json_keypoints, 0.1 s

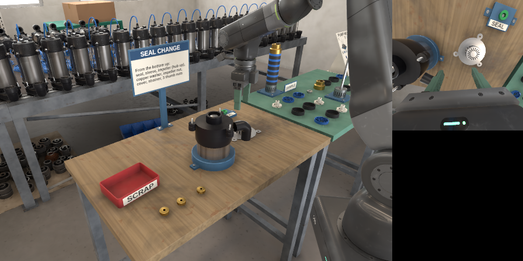R 376 -403 155, 0 0 -100, -36 -93 0, 68. Camera 400 492 534, 13 -86 -49, -99 -15 -1
{"arm": {"points": [376.3, -402.6, 274.9, 392.3, -361.9, 154.8, 360.3, -444.1, 155.0]}}

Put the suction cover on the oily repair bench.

{"arm": {"points": [396.0, -349.8, 305.2, 401.1, -305.8, 185.3, 390.8, -393.4, 185.1]}}
